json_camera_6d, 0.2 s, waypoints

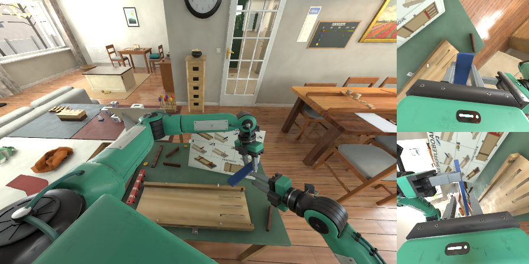R 223 185 520, -51 -16 84, 25 91 32, 34. L 232 151 587, 23 92 32, 51 16 -84, 36. Base. Head 26 40. Camera 740, 0 -76 -65
{"right": {"position": [0.223, 0.185, 0.520], "rotation": [0.821, -0.375, 0.430, 0.248, 0.914, 0.322], "gripper": 0.034}, "left": {"position": [0.232, 0.151, 0.587], "rotation": [0.826, -0.358, 0.436, 0.514, 0.159, -0.843], "gripper": 0.036}, "base": [0.000, 0.000, 0.000], "head": [0.449, 0.701]}

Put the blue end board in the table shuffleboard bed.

{"right": {"position": [0.215, 0.183, 0.533], "rotation": [0.816, -0.391, 0.426, 0.263, 0.907, 0.330], "gripper": 0.034}, "left": {"position": [0.232, 0.150, 0.586], "rotation": [0.826, -0.357, 0.436, 0.514, 0.159, -0.843], "gripper": 0.026}, "base": [0.000, 0.000, 0.000], "head": [0.447, 0.701]}
